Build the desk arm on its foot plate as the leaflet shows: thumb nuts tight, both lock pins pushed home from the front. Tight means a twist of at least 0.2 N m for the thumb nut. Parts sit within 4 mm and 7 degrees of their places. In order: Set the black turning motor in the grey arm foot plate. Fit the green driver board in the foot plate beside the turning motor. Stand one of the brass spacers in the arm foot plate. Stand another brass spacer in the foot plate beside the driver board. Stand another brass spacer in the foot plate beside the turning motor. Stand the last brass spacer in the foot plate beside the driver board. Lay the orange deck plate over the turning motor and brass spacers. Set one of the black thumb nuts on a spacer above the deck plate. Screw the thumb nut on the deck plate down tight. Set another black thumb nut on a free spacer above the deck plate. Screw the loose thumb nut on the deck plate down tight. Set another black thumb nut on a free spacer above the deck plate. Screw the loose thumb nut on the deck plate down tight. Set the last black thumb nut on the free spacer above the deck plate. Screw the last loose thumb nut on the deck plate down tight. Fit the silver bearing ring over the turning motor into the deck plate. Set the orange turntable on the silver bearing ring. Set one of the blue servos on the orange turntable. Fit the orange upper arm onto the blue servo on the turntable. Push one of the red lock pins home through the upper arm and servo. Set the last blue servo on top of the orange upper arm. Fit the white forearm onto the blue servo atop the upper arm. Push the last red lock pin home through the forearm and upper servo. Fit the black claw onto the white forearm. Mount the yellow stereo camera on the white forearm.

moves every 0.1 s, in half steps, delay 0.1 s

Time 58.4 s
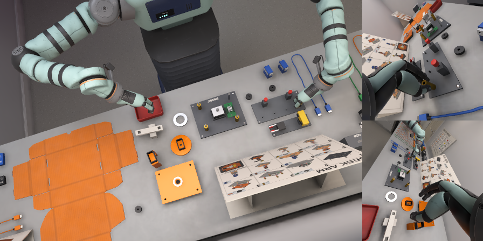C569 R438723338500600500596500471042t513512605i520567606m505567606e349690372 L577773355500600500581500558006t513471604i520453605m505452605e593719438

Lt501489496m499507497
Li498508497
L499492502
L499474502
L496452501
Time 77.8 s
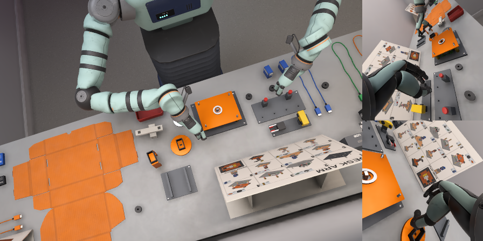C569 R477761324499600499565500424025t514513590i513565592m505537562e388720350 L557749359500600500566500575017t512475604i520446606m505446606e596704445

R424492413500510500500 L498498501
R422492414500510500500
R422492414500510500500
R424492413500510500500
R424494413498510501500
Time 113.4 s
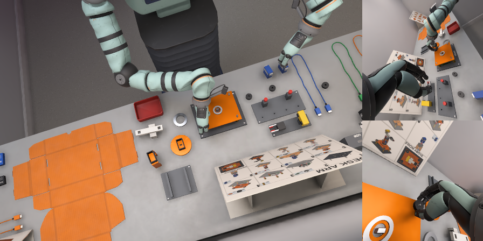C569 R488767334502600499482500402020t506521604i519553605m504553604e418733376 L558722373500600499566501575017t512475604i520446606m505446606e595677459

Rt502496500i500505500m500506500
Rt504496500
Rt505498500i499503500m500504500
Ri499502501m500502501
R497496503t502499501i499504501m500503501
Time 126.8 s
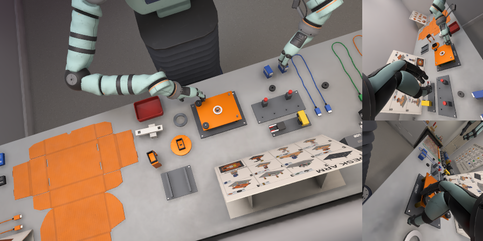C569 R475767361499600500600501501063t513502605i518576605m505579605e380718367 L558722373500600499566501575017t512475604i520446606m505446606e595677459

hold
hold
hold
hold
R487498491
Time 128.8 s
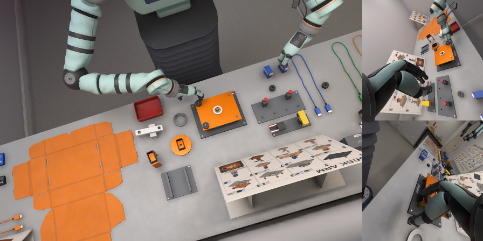C569 R474767363499600500600501501063t513502605i517576606m505578605e378718368 L558722373500600499566501575017t512475604i520446606m505446606e595677459

R496498462
R494498464m498492500
R484498465m498493500
R474498472i498493500m499498500
R469496494i499491500m500501500
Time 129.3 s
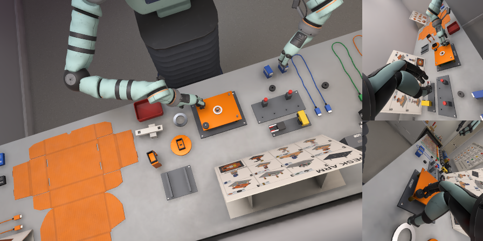C569 R474767354500600500600500501065t513502605i518583605m503576605e379715366 L558722373500600499566501575017t512475604i520446606m505446606e595677459

R471496514i500493500
R481496530
R492498538
R497498540i501502500
R502498543i501504500
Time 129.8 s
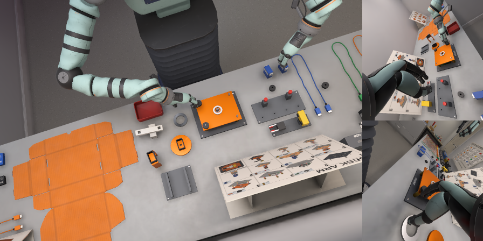C569 R468767357500600500600500500060t513502605i517573605m502576605e374715368 L558722373500600499566501575017t512475604i520446606m505446606e595677459

R513500540m502505500
R523500529m502507501
R529500507
R526498482500500500500m500501500
R512498470m500499500
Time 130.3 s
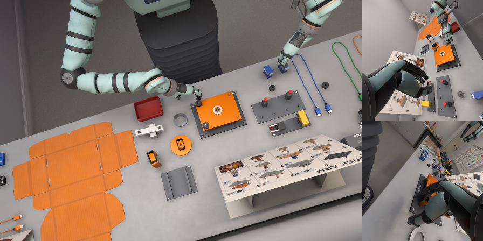C569 R472767364500600500600500501063t513502605i518576605m504578606e376718369 L558722373500600499566501575017t512475604i520446606m505446606e595677459

R500496463
R496498462m498496500
R494498464m498493500
R484498465i498496501m498493500
R474498472i497493501m499498500
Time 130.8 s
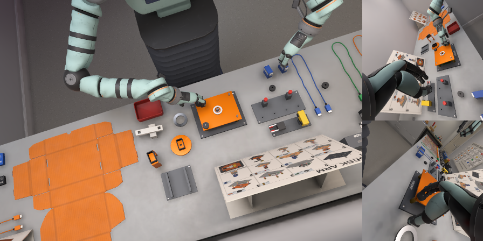C569 R475767356500600500600500501065t513502605i520582604m504578605e380716366 L558722373500600499566501575017t512475604i520446606m505446606e595677459

R469496494i498491502
R471496514i499493501m501501500
R481496530i500497500
R492498538i501500500
R497498540i501502500m500501500e493516512
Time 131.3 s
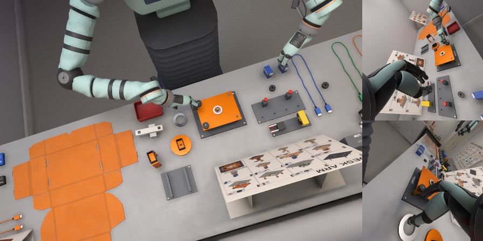C569 R468767355500600500600500500060t513502605i517574606m503576605e374714367 L558722373500600499566501575017t512475604i520446606m505446606e595677459

R502498543i501503500
R513500540m502505500
R524500527m502506500
R528498505m501506500
R527498484m500501500
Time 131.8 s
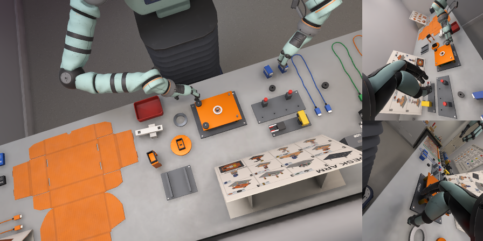C569 R470767365500600500600500500062t513502605i518576606m504576605e375718369 L558722373500600499566501575017t512475604i520446606m505446606e595677459

R524498466
R523496456m499498500
R512496470m498497500
R502496491
hold
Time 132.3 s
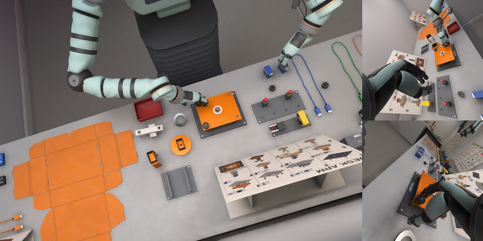C569 R477767357500600500600500501062t513502605i518576606m504577605e382717366 L558722373500600499566501575017t512475604i520446606m505446606e595677459

hold
hold
R498498501m501501500
R493498496
R482498486
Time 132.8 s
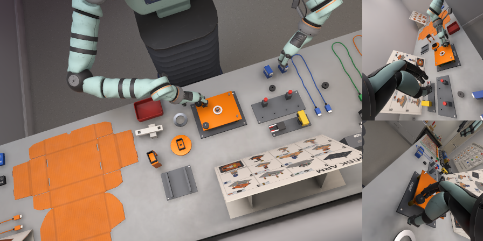C569 R477767357500600500600500500062t513502605i518576606m503576605e382717366 L558722373500600499566501575017t512475604i520446606m505446606e595677459

R474498480
R471498477
R471498485i499495500
R470498504i500494500
R475498523i500496500
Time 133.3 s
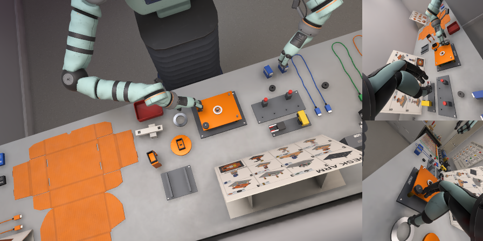C569 R471767352500600500600500500063t513502605i517578605m504577605e377715366 L558722373500600499566501575017t512475604i520446606m505446606e595677459

R487496535
R497496540
R500498544i501502500
R506500544i501502500
R518500536i500502500
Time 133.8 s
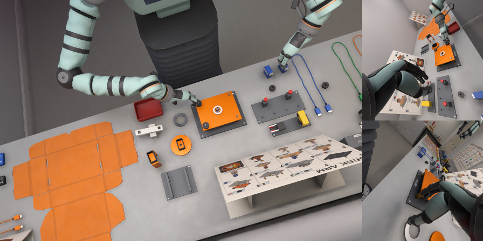C569 R468767360500600499600500500059t513502605i517574605m502572605e373716369 L558722373500600499566500575017t512475604i520446606m505446606e595677459

R528500517m501506501
R529498492
R520498476m499500500
R505498465m499499500
R497490468
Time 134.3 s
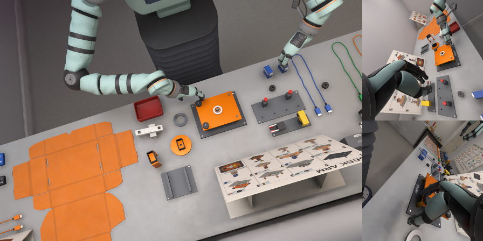C569 R474767362500600500600500501063t513502605i517576605m505579606e378718368 L558722373500600499566501575017t512475604i520446606m505446606e595677459

R493478483m498494500
R508474492m498492499
R536482496m499492499
R544492500m500499500
R523496500
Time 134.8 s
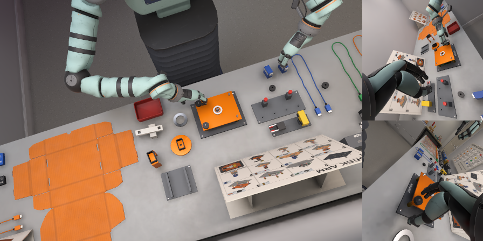C569 R478764358500600500600500501061t513502605i518577605m503575605e383716364 L558722373500600499566500575017t512475604i520446606m505446606e595677459

R504496501
Rm501501500
hold
Rm500501500
R498498501500492500500t500503500i500497500m500497500
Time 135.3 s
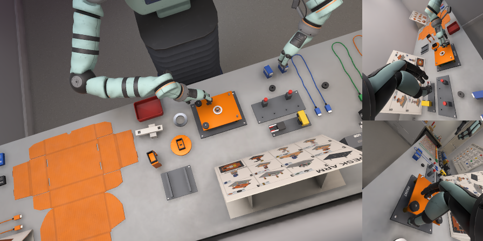C569 R481763358500600500600500500062t513502605i517577605m504576605e386716363 L558722373500600499566501575017t512475604i520446606m505446606e595677459

R499498502500460500500t500508500i500491500m500491500e512490490
R499498502500426500500t500512500i500488500m500488500
R499502502502412499500t500511500i500488500m500488500e547486483
R499506502502408499500t500510500i500495500m500495500
R497508503500408500500t500503500i500495500m500495500
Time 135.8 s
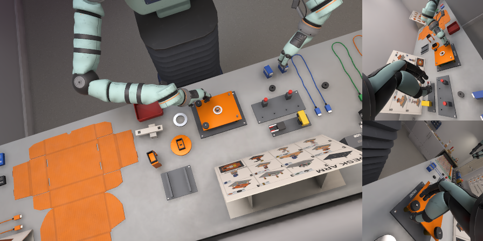C569 R481764358500600500589500546040t513512605i517565605m504565605e391713361 L558722373500600499566501575017t512475604i520446606m505446606e595677459

R497508505500408500500t500503500
R499508502500410500500t500502500i500497500m500498500
R498508501500416500500t501511498i500493499m500496499
R498502501501448502500t500504500i500496500m500495500
R497498503499482502500t500504500i500496500
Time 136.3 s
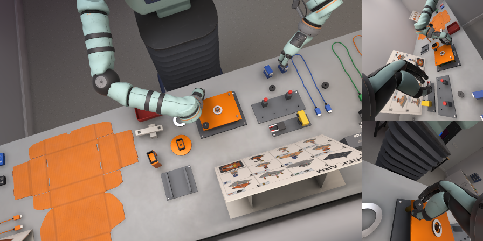C569 R481767358501600501524499597027t513520604i517559605m504560605e411711358 L558722373500600499566501575017t512475604i520446606m505446606e595677459

Rt499497500i500501500m500496500
Rm500495500
R498498501500500500500m500495500
Rt500504500i500499500m500499500
Rt501514497i500492498m500497498
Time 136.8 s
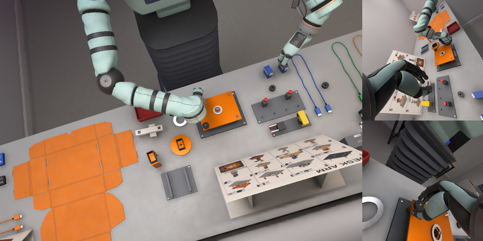C569 R481767358500600500516500599024t513519604i518557605m503553606e414710358 L558722373500600499566501575017t512475604i520446606m505446606e595677459

Rt502524493i500486496m500494497
Rt502519494i500489497
Ri499489497m500493497
hold
hold
R499498502500544500500
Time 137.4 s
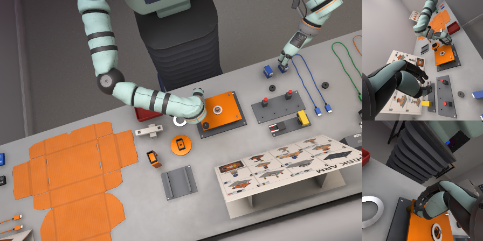C569 R481767358500600500516500599017t513524604i518554605m503553605e414710358 L558722373500600499566501575017t512475604i520446606m505446606e595677459

R499498502500588500500
R498496501500600500500t501521493i500488496
R498498501499600498500t502524491i499486495m501492497
R498498501499602498500t502526490i499484494m501491497
R500498500499602498500e437514519
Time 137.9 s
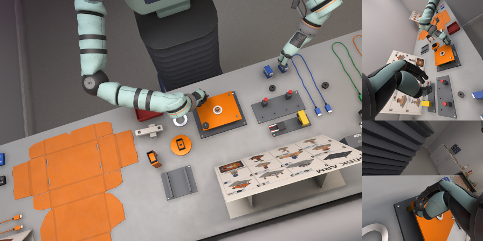C569 R481767358499600500577501564017t512524604i518554605m503553605e396714360 L558722373500600499566501575017t512475604i520446606m505446606e595677459

R500498500499602498500m501491496
R498498501499600498500e471536531
R499498498500602500500
R499498498500600500500
R497496497498582499500t507526489
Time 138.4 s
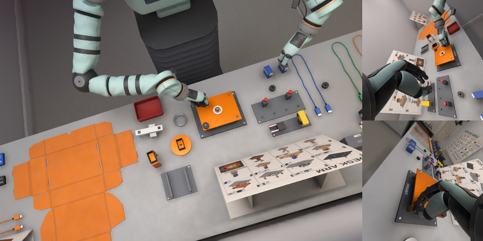C569 R481767358499600501596501473017t510524604i518553605m504553605e386722367 L558722373500600499566501575017t512475604i520446606m505446606e595677459

R497496497498562499500
R497498497498554501500
R498498499498552501500
R498496501498552501500t510526490m500493497
R499496502500552500500
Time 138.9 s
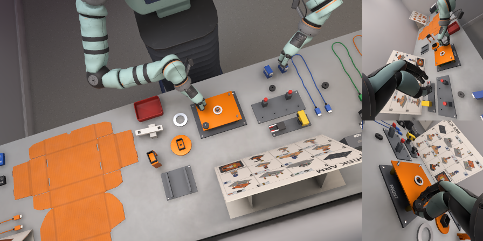C569 R481767357501600500562500421015t507524603i518553605m504551604e392734377 L558722373500600499566501575017t512475604i520446606m505446606e595677459

R501496502500552500500t513526490
R503496503501548502500i499484494m500496499
R504496505501530502500
R505496505498510501500t515525489i499484493m500498499
hold
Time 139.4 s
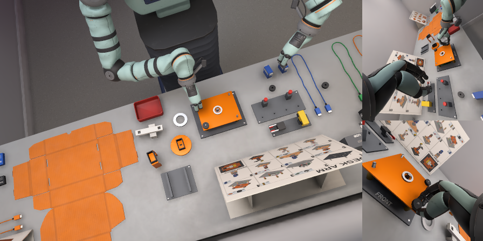C569 R480767357500600500523500403011t506527603i518553605m504548603e403744388 L558722373500600499566500575017t512475604i520446606m505446606e595677459

hold
Rt516524490i498483493m500500501 Lt501501500
Lt501504501i500495501m500497500
Rt517524489 Lt500514502i500484502m500489501
Lt500526501i498475501m499476502
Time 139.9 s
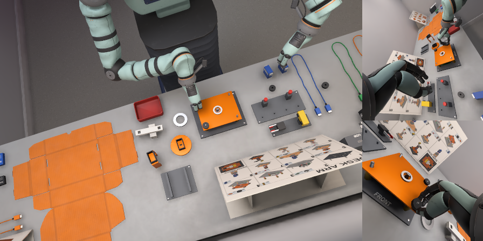C569 R480767357500600499522499403011t507527603i519553604m504547604e403744389 L557722373500600499566500575021t513478605i520443606m505445606e595677459

Lt500530498i498472497m498471500
Rt518525489m500497498 Lt500522497m498477499
Li499490497m499486497
hold
R510496506 Lm500497499
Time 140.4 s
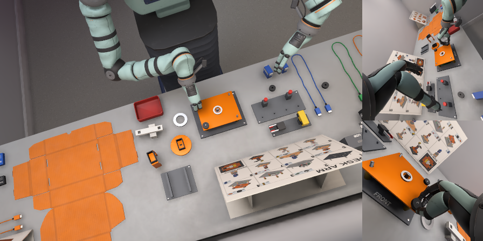C569 R480767357500600499522499403010t508527603i519552604m504545602e403744389 L557722373500600499566500575081t512509604i518412604m504412606e595677459

Lm500499500
hold
hold
Rt517525488i498482492m500501500
hold
hold
R502498501500500500500i499483493m500499500
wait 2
R509496504t514524489i500486495
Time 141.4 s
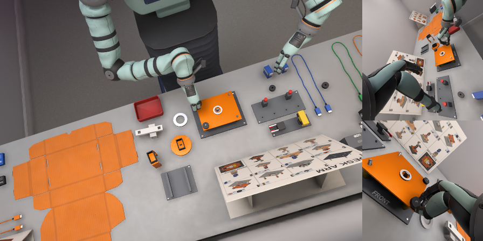C569 R479768357499600498522499402008t512527603i516551604m504545602e402744389 L557722373500600499566500575081t512510603i518411604m504410605e595677459

hold
Ri501487495
Rt507512496i501494498 L501510504500502500500t500491501i500510501m500506500
Rt500501500i500501500 L499530504500506500500t500485501i500516501m500512500
Rt500499500m500501500 L498558507500508500500t500486501i500515501m500512500
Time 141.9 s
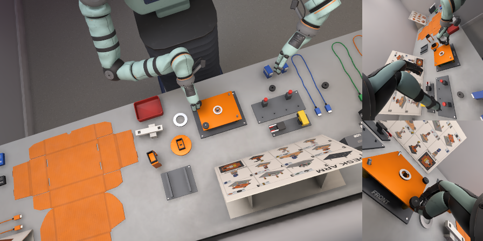C569 R478767357499600499522499402009t512527603i516551604m504544602e402744389 L557724373500600499567500574077t512505604i518417605m504414605e595678459

Rt501499499i500501499m500502500 L496586509500512500500t500489500i500513500m500512500
Rt503500499i500501499m500503500 L492602510500514500500t500489500i500511500m500512500
Rt504500500i500502500m500504501 L488608510500514500500t500490500i500505500m500512500
Rt504496500i500509501m500511502 L487608512500516500500t500496500i500504500m500505500
Rt504495500i501510501m500511502 L487602512499514498500t500497500m500505500
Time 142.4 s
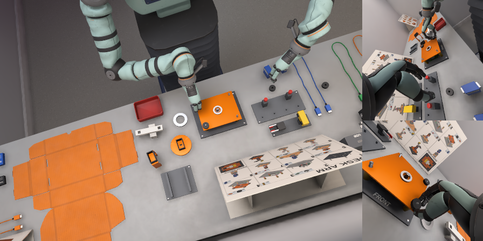C569 R480767357500600499522499402018t510521604i516554604m504548602e403744389 L556751375499600500576500566041t512487605i518434605m504433605e594693458

Rt504496501i502507501m500509502 L490584509499512498500m500501500
Rt502498501i502501501m500505501 L493560506499508498500t501494499i500505499m500503499
R499484502502498499500t500500501m500503501 L495534504499504498500t500499500i500501500m500501500
R501462504502496499500t499501500i500498500 Lt500495499i500503500m500502500
R482440495502484499500i500499500 L497498503t500501500i500498500
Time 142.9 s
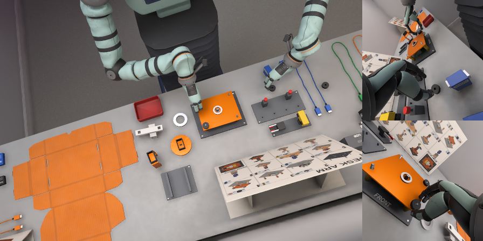C569 R480765357500600500523500403031t514517605i518561606m504560605e404744389 L554769376500600500581500559034t513484604i518438605m504436605e590706457

R449426479502462499500t499501500e436468455
R422422466500446500500 Li500498500
R410420460500438500500 L496496499500500500500
R408418461502436499500
R411416462502436499500
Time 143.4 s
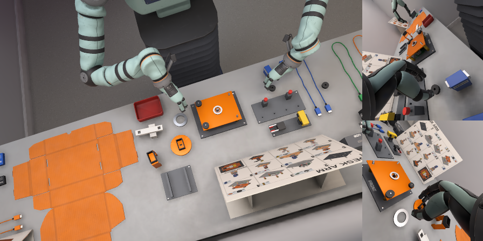C569 R463745349500600500562500422030t513518605i518561605m504560605e385734379 L554769376500600500581500559034t513484604i518437605m504437605e590707457

R413418464500438500500e410426490
R415420463500440500500e431434496
R427432468502448499500e451444495
R446450478502462499500e471458493
R467468486502478499500e486476495
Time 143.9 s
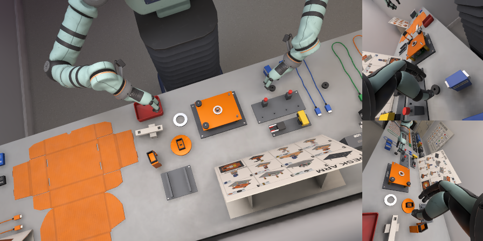C569 R442725340500600500594500465030t513518605i518561605m504560605e362715376 L554769377500600500581500559035t513484604i518437605m504437605e590707457

R486484494
R496494499501498502500
hold
R501498502
hold
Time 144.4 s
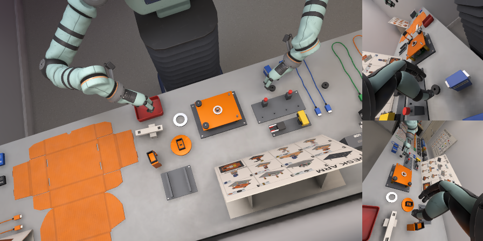C569 R439723339499600501596501472030t513518605i518561605m504560605e360711375 L554769377500600500581500559035t513484604i518437605m504437605e590707457

hold
hold
R501498504
hold
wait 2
L502512501
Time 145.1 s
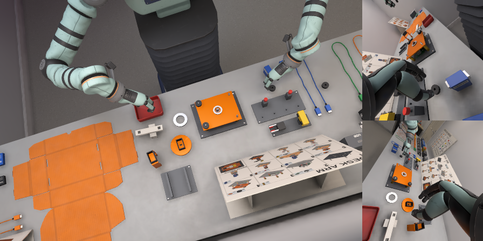C569 R439723339499600501596501472030t513518605i518561605m504560605e360711375 L554769377500600500581500559035t513484604i518437605m504437605e590707457

L504530501
L502538499
L500536500t500498500i500502500m500502500
L499528502t500495500i500504500m500504500
L499518502i500504500m500504500
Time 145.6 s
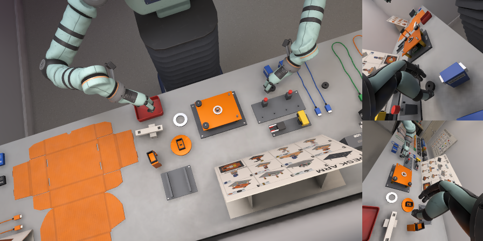C569 R439723339499600501596501472030t513518605i518561605m504560605e360711375 L554777376500600500581500559034t513484604i518437605m504437605e588712456

L499508502t500496500i500504500m500504500
Lt500496500i500504500m500504500
Li500504500m500504500
Lt500496500i500504500m500504500
Lt500501500i500504500m499500500
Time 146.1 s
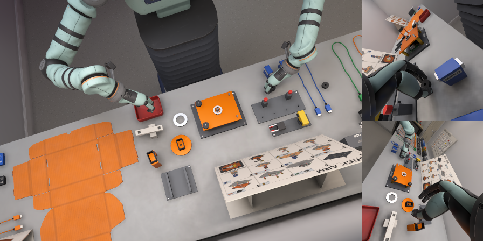C569 R439723339499600501596501472030t513518605i518561605m504560605e360711375 L554780376500600500581500559022t513478604i518444605m504444605e587713456

Lt499500500i500499500
Lt500495499i500501500m500501500
Lt501490498i500504499m500503499
Lt501492498
L500498500i500505499m500504499
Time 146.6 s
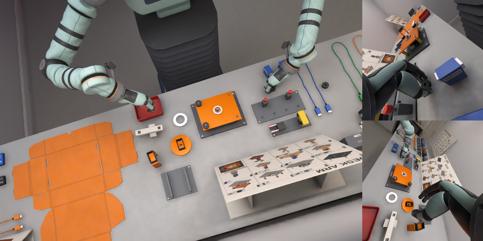C569 R439723339499600501596501472030t513518605i518561605m504560605e360711375 L554780376500600500581500559019t513476604i518445605m503444605e587713456

hold
L501496502t500494499
hold
hold
L499476502
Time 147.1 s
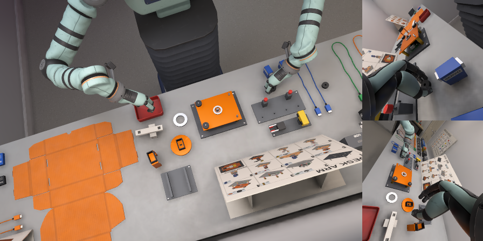C569 R439723339499600501596501472030t513518605i518561605m504560605e360711375 L555780376500600500581500559019t513476604i518446605m503445605e587713456

L496454499
L481436484500502500500
L464428468500504500500
L445430453501504502500
L432438442501504502500
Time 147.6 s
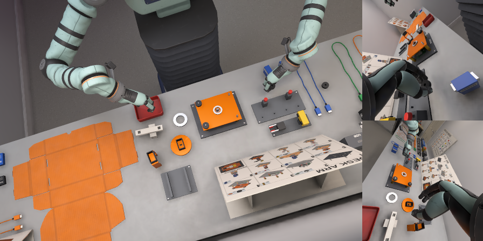C569 R439723339499600501596501472030t513518605i518561605m504560605e360711375 L551768373500600500582500558019t513477605i518446605m503445605e589708452

R498498501 L422454434500506500500
L416470430500506500500
L416480428498504501500t500492498
L418486429498504501500t500491498i499505499m501504499
L430496443t500490497i499505498
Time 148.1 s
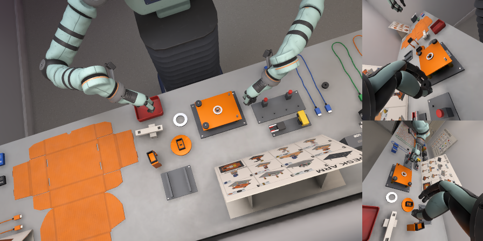C569 R439723339499600501596501472030t513518605i518561605m504560605e360711375 L530757354500600500584500554018t513476605i518446605m503445605e582709429

L447508457498502501500i499506498m501505498
L471520477m500505498
L490528492
L498518501t500492498i500504499m500504499
Lt500493499i500503499
